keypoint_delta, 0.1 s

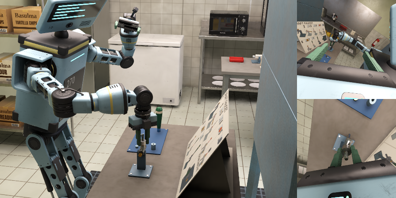R -20 700 1378, 0 100 0, 89 0 46, 27. L -112 317 1932, -1 12 -99, -97 -25 -2, 110. Base. Camera 823, 0 35 94, 100 -1 0

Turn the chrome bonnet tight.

R501500501522500522478500478 L500500500 B500500500
